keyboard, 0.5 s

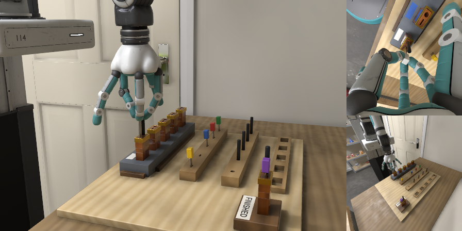R -77 192 772, 1 100 4, 73 2 -68, 8, tips 0 -11 146, 96 -31 143, 8 10 147, -7 9 146, -89 -29 145. Base. Camera 343, 0 25 97, 100 1 0

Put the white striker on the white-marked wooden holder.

> f28 x8 middle 0 0 -1 ring 0 2 1
